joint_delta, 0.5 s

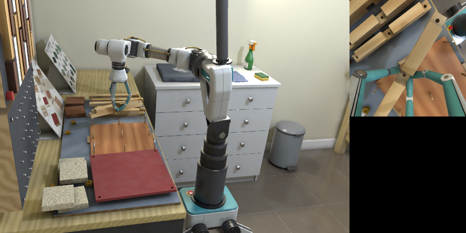R joints 100 37 -78 105 -87 103 132, 494 -86 108, 1 -2 -100, -43 90 -2, 18, tips 0 -25 199, 6 9 197, -6 9 196. Torso joints 240. Base. Camera 632 1401 784, -25 -87 -43, -97 24 7

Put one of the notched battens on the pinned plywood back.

R508380489358457487120485t500516495i496489497m504489497 B500500500
